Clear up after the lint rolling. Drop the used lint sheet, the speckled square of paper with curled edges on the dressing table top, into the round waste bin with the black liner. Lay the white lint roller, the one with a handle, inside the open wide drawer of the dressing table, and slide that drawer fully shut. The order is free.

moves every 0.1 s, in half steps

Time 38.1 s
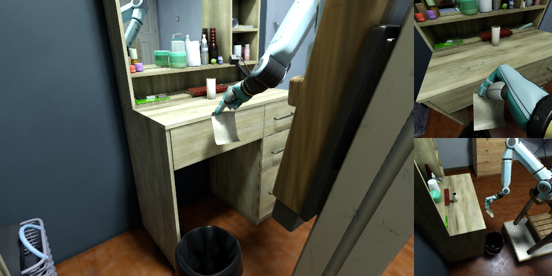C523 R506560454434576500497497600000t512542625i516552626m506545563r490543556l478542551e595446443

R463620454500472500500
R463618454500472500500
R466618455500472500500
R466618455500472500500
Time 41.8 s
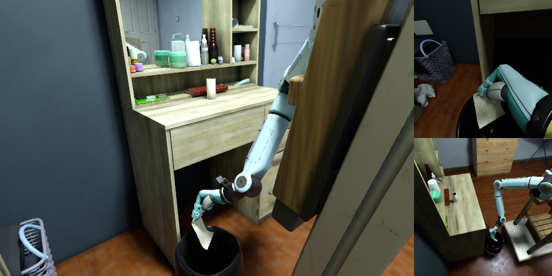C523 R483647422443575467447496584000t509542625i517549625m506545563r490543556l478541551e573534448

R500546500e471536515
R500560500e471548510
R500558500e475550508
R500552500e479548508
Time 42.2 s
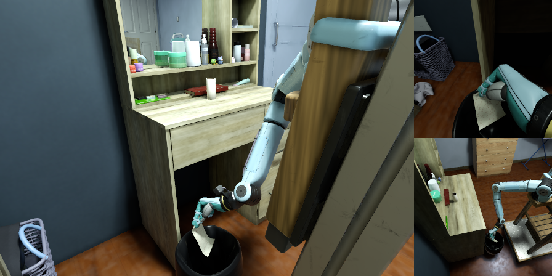C523 R483657422443575467446497584000t509542625i517549625m506545563r490543556l478541551e568542450

R500548500e483544511
R500550500e483546511
R500548500e483546511
R500548500e483546511
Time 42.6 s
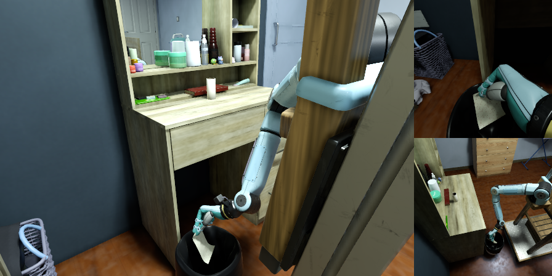C523 R483666422443575467446496584000t509542625i517549625m506545563r490543556l478541551e565550452

R501548497e483546511
R501550497e480548510
R501544497e481542512
R499532498e480530514
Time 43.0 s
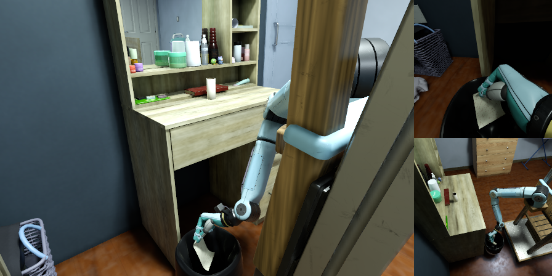C523 R483675422443575467446496584000t509542625i517549625m506545563r490543556l478541551e561558454

Re483514511
R502504499
hold
hold
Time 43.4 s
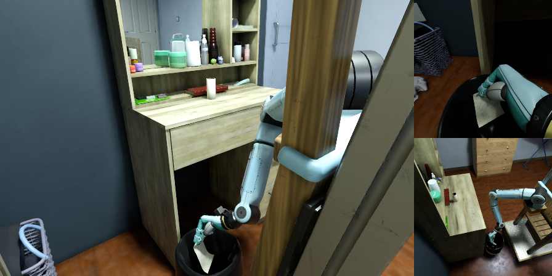C523 R483677422443575467447496584000t509542625i517549625m506545563r490543556l478541551e560560455

hold
hold
hold
hold
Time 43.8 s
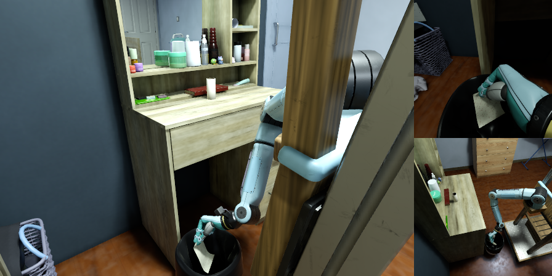C523 R483677422443575467447496584000t509542625i517549625m506545563r490543556l478541551e560560455

hold
Ri502491497r500500501
Rt506505499i500498499m500500502r500499502l501499502
Rt506495500i499509501m500497505r500498506l501498505
Rt506489500i498513501m500499506r500498507l501498507
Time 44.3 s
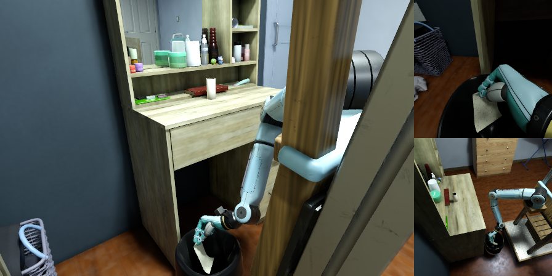C523 R483677422443575467447496584000t511540625i517553625m506543567r490541561l479540555e560560455

Rt507488499i498514500m500500506r500499504
Rt502492499m500501504r500500502l500500503
Rt500497500i499503500r500500502
Rm500500502l500500501
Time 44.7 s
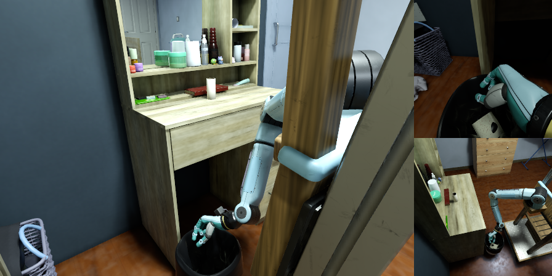C523 R483677422443575467447496584008t515530625i515563625m506544572r490541565l479539559e560560455

R501494497t500497500i500502500m500500502
R503480496t500494500i500506500r500500501
R506460495t500491500i500509500m500500501
R510430493t500489500i500511500
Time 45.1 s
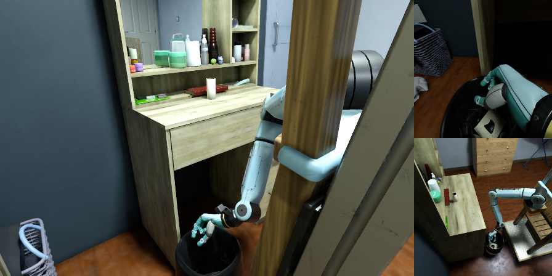C523 R484673421443575467446496584019t515523625i515571625m506544574r490541566l479539560e560558456

R514406488t500489500i500511500
R517386485t500489500i500511500
R518380482500498500500t500491500i500508500
R518380482
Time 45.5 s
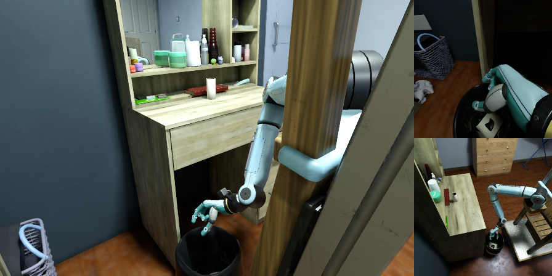C523 R487654419443575467446496584038t515511625i515583625m506544574r490541566l479539560e562544460

R515390486
R512414489
R507440492
R504468494
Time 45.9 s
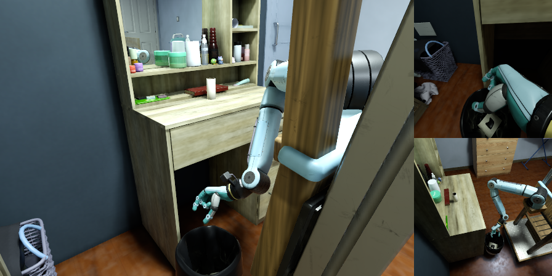C523 R489640417443575467446496584040t515509625i515584625m506544574r490541566l479539560e564530462

hold
hold
hold
hold
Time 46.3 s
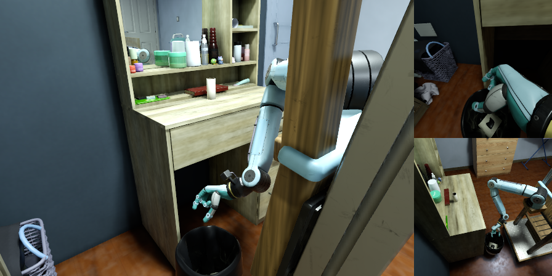C523 R489640417443575467446496584040t515509625i515584625m506544574r490541566l479539560e564529462

hold
hold
hold
hold
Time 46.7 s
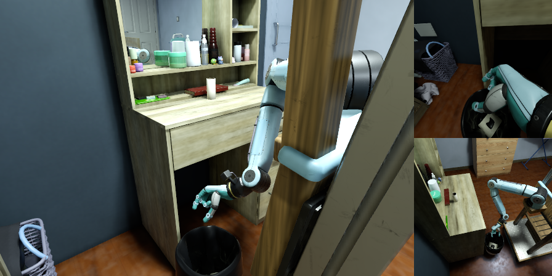C523 R489640417443575467446496584040t515509625i515584625m506544574r490541566l479539560e564529462

done
